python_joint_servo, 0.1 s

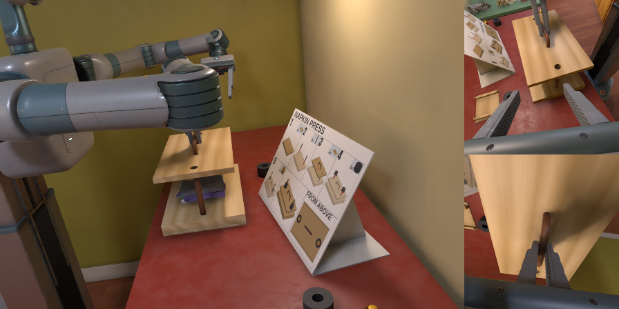R joints 89 19 -89 125 -98 64 17, 430 110 215, -1 47 -88, -100 0 0, 13. L joints 87 75 -82 97 133 -85 -78, 509 373 284, -12 -69 -72, -98 17 0, 85. Torso joints 750. Base. Camera 557 -965 565, -2 93 -36, 99 -3 -14
right.servo_j([1.552, 0.327, -1.551, 2.173, -1.719, 1.120, 0.305])
right.gripper.move(0.013)
left.servo_j([1.521, 1.307, -1.435, 1.697, 2.321, -1.487, -1.356])
left.gripper.move(0.085)
torso.move(0.750)
base.move(0.000, 0.000, 0.000)

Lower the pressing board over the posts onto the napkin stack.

right.servo_j([1.543, 0.329, -1.558, 2.176, -1.733, 1.117, 0.307])
right.gripper.move(0.000)
left.servo_j([1.521, 1.307, -1.435, 1.698, 2.321, -1.486, -1.356])
